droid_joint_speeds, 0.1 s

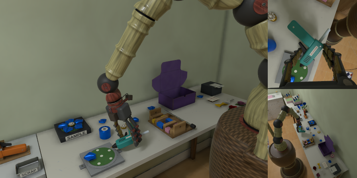R joints -44 30 29 89 -10 46 -58, 422 340 76, -8 -25 -96, -93 -32 16, 78. Torso joints 251. Base. Camera -166 703 564, 78 -52 -35, -57 -82 -3

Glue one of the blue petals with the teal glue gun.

[0.45, -0.18, 0.24, 0.24, 0.40, -0.90, 0.25, 0.44, 0.000, 0.000, 0.000, 0.00]
